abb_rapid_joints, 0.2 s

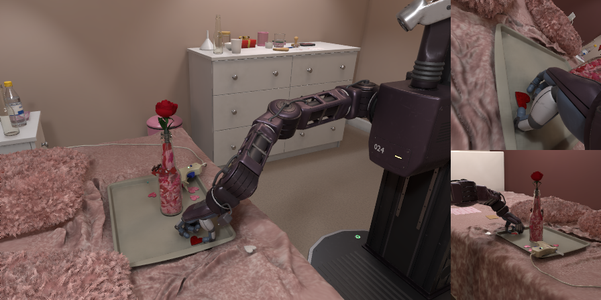R joints 89 2 -110 46 64 -76 96, 666 -50 -1, 1 -1 -100, 73 -68 2, 20, tips 14 16 91, 14 61 92, 6 37 62, -8 34 55, -18 33 50. Torso joints 339. Camera 861 524 514, -39 -82 -42, -91 42 1
MoveAbsJ [89.2,1.7,-109.9,46.4,64.1,-76.0,96.1], vmax, fine, tool0;
g_MoveTo 20.1;
Set_thumb [13.7,16.3,90.6];
Set_index [13.7,61.3,91.6];
Set_middle [5.5,36.7,62.5];
Set_ring [-7.9,33.9,55.2];
Set_little [-17.9,32.8,49.9];
Set_torso [338.9];

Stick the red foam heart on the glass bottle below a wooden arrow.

MoveAbsJ [88.8,1.4,-109.9,45.1,64.1,-75.5,95.3], vmax, fine, tool0;
g_MoveTo 21.3;
Set_thumb [14.1,16.8,90.8];
Set_index [12.8,63.6,92.9];
Set_middle [5.6,36.7,62.2];
Set_ring [-7.9,33.9,55.3];
Set_little [-17.7,32.4,49.5];
